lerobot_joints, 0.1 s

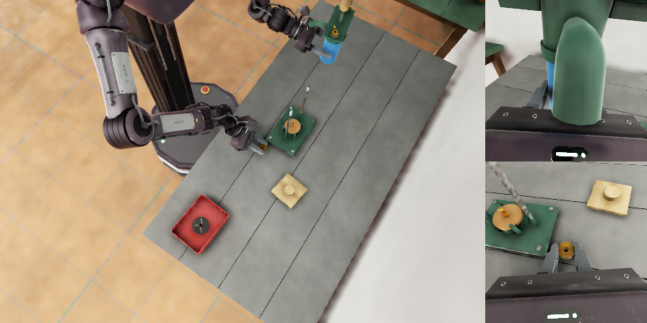R joints 56 42 -122 96 19 -42 88, 475 -129 814, 68 19 -71, 26 -96 0, 26. L joints 0 47 -60 104 61 -24 36, 497 268 944, 95 18 -25, 19 -98 0, 57. Torso joints 854. Base. Camera 697 -558 1974, -20 28 -94, 83 56 -1
{"right_j1.pos": 56.0, "right_j2.pos": 41.8, "right_j3.pos": -122.2, "right_j4.pos": 95.6, "right_j5.pos": 19.1, "right_j6.pos": -41.6, "right_j7.pos": 87.8, "right_grip.pos": 23, "left_j1.pos": -0.3, "left_j2.pos": 47.2, "left_j3.pos": -59.9, "left_j4.pos": 103.6, "left_j5.pos": 61.5, "left_j6.pos": -24.2, "left_j7.pos": 36.5, "left_grip.pos": 52, "t1.pos": 853.6, "forward.pos": 0.0, "left.pos": 0.0, "turn_left.pos": 0.0}

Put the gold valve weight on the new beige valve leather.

{"right_j1.pos": 59.2, "right_j2.pos": 44.5, "right_j3.pos": -120.3, "right_j4.pos": 103.6, "right_j5.pos": 15.3, "right_j6.pos": -47.4, "right_j7.pos": 88.8, "right_grip.pos": 1, "left_j1.pos": -0.4, "left_j2.pos": 47.4, "left_j3.pos": -59.9, "left_j4.pos": 104.1, "left_j5.pos": 62.0, "left_j6.pos": -24.0, "left_j7.pos": 36.0, "left_grip.pos": 36, "t1.pos": 853.5, "forward.pos": 0.0, "left.pos": -0.1, "turn_left.pos": 0.0}
